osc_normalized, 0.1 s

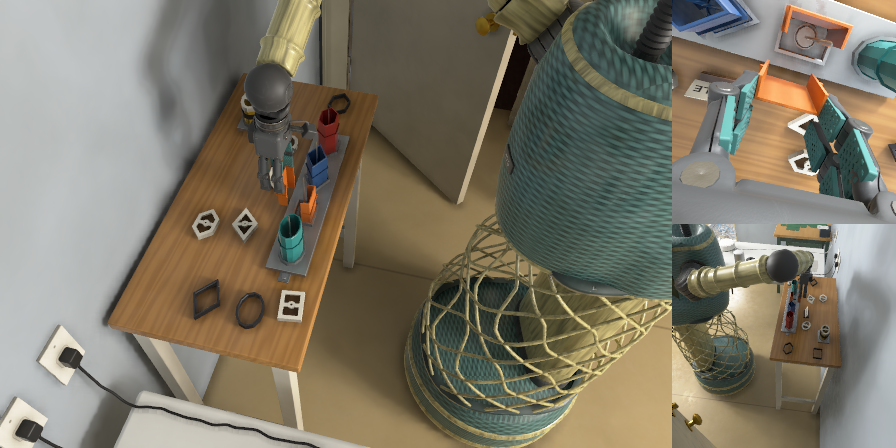R 665 -43 959, 1 0 -100, 24 97 0, 55. Base. Camera 539 725 1811, 0 -60 -80, -100 -1 1

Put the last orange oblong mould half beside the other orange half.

[-0.036, 0.026, -0.014, 0.001, 0.000, 0.010, 0.12, 0.000, 0.000, 0.000]
